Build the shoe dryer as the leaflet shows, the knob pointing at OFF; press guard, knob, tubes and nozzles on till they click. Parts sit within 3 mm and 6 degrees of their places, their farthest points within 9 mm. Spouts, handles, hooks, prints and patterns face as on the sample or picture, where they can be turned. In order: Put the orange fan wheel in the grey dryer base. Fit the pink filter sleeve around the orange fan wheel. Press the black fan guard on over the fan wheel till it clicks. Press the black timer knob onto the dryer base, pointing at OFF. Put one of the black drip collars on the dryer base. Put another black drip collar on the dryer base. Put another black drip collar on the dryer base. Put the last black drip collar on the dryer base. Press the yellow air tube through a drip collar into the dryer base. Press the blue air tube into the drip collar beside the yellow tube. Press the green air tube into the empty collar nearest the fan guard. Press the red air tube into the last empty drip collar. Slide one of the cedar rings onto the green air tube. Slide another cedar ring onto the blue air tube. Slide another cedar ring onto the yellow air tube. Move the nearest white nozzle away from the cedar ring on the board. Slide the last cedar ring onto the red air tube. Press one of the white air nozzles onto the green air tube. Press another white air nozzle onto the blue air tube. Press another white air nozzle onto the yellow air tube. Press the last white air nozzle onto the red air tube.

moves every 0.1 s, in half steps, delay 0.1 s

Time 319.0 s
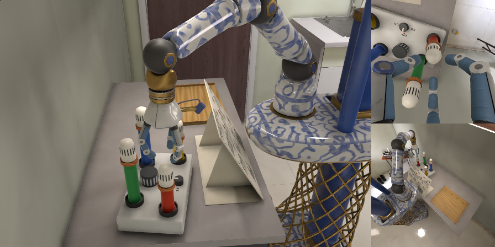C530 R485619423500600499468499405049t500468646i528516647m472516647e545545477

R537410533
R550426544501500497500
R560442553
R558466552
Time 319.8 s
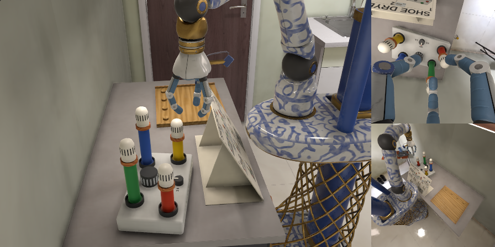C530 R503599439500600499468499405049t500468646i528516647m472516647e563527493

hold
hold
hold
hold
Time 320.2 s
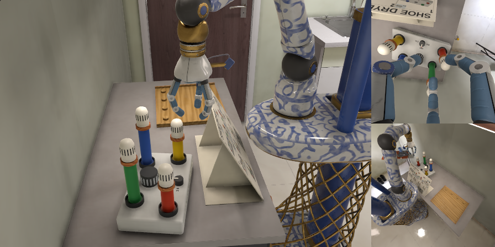C530 R503600439500600500468500405049t500468646i528516647m472516647e563527493

hold
hold
hold
hold
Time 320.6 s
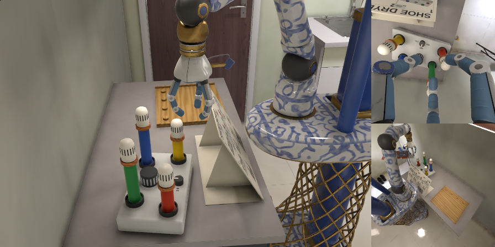C530 R503600439500600500468500405049t500468646i528516647m472516647e563527493

hold
hold
hold
hold
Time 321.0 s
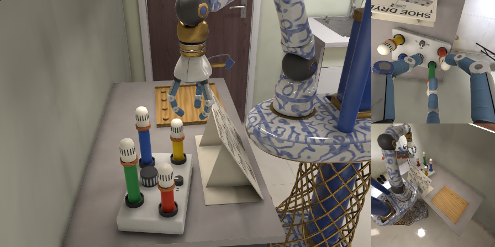C530 R503600439500600500468500405049t500468646i528516647m472516647e563527493

done
